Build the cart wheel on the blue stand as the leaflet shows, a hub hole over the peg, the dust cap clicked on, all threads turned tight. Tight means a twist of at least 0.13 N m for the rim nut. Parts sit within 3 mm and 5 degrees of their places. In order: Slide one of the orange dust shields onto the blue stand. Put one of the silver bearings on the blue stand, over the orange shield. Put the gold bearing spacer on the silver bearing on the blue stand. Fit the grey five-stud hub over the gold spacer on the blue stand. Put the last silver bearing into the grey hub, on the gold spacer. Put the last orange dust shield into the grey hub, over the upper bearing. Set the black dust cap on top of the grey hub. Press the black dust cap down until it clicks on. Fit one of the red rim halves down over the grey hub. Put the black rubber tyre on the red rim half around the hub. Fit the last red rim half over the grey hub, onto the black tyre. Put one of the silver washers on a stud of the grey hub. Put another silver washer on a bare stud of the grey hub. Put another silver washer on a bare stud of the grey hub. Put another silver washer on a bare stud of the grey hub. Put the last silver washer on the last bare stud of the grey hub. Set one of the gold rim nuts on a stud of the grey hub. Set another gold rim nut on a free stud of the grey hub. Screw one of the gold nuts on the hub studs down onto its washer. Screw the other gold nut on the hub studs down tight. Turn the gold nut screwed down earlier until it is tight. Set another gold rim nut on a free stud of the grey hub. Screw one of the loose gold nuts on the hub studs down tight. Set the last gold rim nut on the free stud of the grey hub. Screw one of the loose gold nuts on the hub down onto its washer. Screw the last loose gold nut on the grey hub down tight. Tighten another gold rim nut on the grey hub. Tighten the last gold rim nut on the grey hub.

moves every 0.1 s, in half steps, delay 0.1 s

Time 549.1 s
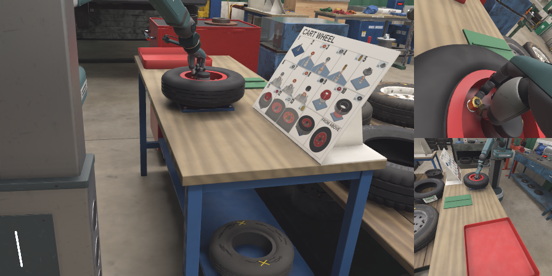C523 R489591618494600508557497582000t505539622i518557625m507544570e443496520

Rt510493501i498503500
Rt510489502i497507501
hold
Ri500504500
Rt501498500
R504500498
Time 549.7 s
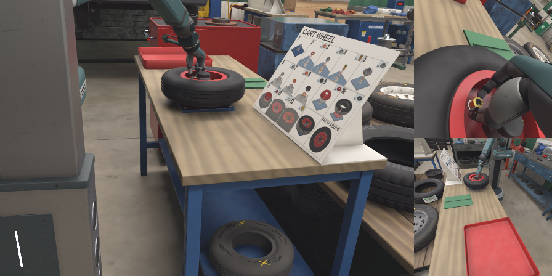C523 R489591618494600508557497582011t514528624i515564625m507544570e443496520

Rt500501500
Rt501500501m500500502
hold
Rt501501501m500499503
Rt500505500i499497500
hold
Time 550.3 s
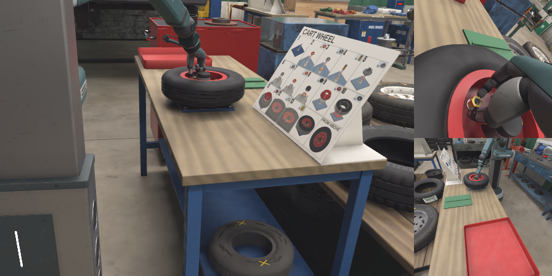C523 R489591617494600508557497582010t515529625i516564625m507543573e443496520

Rt500506500
R499500502t500500499i500496501
hold
Rt500502499i500499500
Rt501510498i501495497
